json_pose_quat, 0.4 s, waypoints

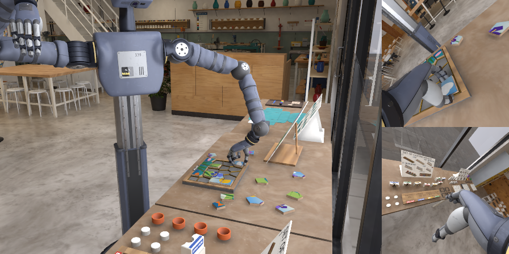R 479 -339 639, 0 0 -100, 100 0 0, 96, tips 15 -12 123, 21 106 124, 4 106 125, -13 107 122, -28 104 102. L 188 495 34, 0 0 -100, 65 76 0, 42, tips 15 -17 124, 24 -74 125, 6 -73 125, -10 -42 58, -22 -41 52. Camera 1532 -256 696, -90 33 -29, 35 94 -1
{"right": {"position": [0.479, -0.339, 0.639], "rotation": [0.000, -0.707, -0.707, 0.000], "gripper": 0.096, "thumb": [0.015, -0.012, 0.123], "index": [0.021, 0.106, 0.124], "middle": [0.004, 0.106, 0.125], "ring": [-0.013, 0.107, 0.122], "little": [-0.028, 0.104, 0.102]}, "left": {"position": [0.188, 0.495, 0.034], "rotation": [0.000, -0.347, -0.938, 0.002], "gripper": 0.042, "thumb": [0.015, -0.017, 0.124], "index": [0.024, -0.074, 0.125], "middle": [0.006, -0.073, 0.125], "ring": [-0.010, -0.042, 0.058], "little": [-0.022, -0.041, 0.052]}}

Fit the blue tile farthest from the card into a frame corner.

{"right": {"position": [0.479, -0.340, 0.638]}, "left": {"rotation": [0.000, -0.347, -0.938, 0.001], "gripper": 0.044, "thumb": [0.015, -0.015, 0.124], "index": [0.024, -0.076, 0.125], "middle": [0.006, -0.075, 0.126], "ring": [-0.010, -0.042, 0.057], "little": [-0.021, -0.041, 0.052]}}
